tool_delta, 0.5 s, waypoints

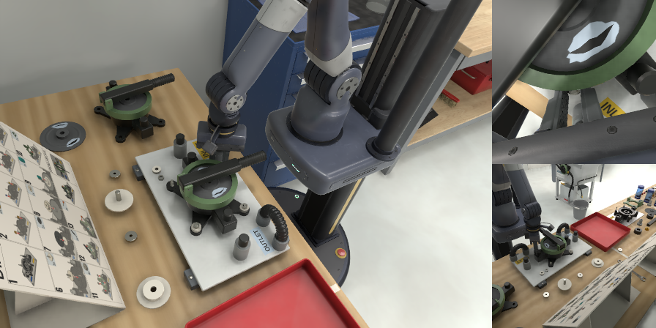R 22 710 637, 0 100 0, -100 0 0, 18. Base. Camera 740, 10 74 67, 99 -13 0

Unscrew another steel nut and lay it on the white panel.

R500500497500499500482
